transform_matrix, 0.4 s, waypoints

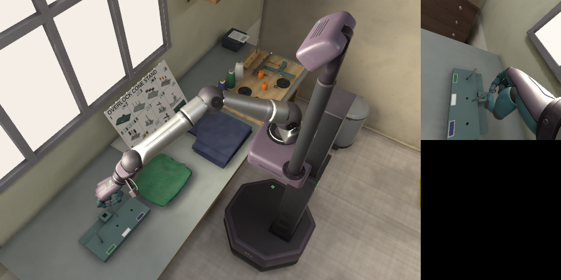R 458 652 180, 3 5 -100, 53 84 6, 0, tips 18 36 106, 19 54 108, 7 45 63, -10 43 55, -22 42 51. Base. Camera -175 949 1363, 33 -51 -79, -84 -55 1
matrix: -0.845 0.534 0.028 0.458 0.535 0.843 0.051 0.652 0.003 0.058 -0.998 0.180; gripper: 0.000; thumb: 0.018 0.036 0.106; index: 0.019 0.054 0.108; middle: 0.007 0.045 0.063; ring: -0.010 0.043 0.055; little: -0.022 0.042 0.051
base: 0.000 0.000 0.000

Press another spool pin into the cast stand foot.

matrix: -0.863 0.504 0.033 0.457 0.505 0.861 0.055 0.670 -0.001 0.064 -0.998 0.141; thumb: 0.019 0.042 0.103; index: 0.020 0.047 0.104; ring: -0.010 0.044 0.055
